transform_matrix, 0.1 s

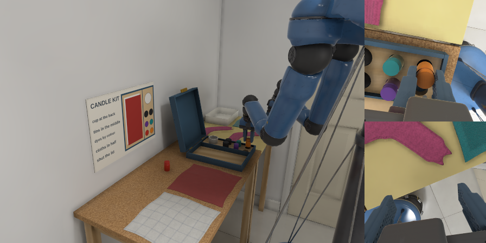R 427 -419 133, 26 0 -97, 0 -100 0, 94. L 434 -172 76, 4 -17 -98, -97 -22 0, 27. Base. Camera -150 1036 626, 63 -71 -33, -75 -66 0
right matrix: 0.967 -0.002 0.256 0.427 -0.002 -1.000 -0.001 -0.419 0.256 0.001 -0.967 0.133; gripper: 0.094
left matrix: 0.219 -0.975 0.039 0.434 -0.960 -0.222 -0.169 -0.172 0.173 0.000 -0.985 0.076; gripper: 0.027
base: 0.000 0.000 0.000

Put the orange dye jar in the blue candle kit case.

right matrix: 0.967 -0.002 0.256 0.427 -0.002 -1.000 -0.002 -0.418 0.256 0.001 -0.967 0.133
left matrix: 0.219 -0.975 0.039 0.435 -0.960 -0.223 -0.169 -0.171 0.174 0.000 -0.985 0.063; gripper: 0.017
